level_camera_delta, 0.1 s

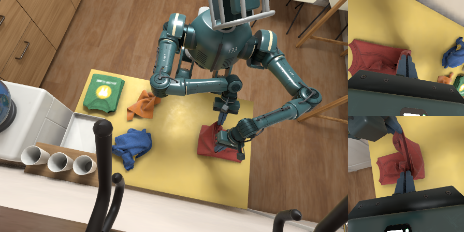R 277 873 276, -5 84 -54, -98 6 19, 3. L 255 876 146, -29 93 -22, -95 -25 18, 3. Base. Camera 1796, 6 94 33, 100 -6 0

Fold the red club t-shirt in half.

R531504494500500499497 L531505494501500503499 B500500500
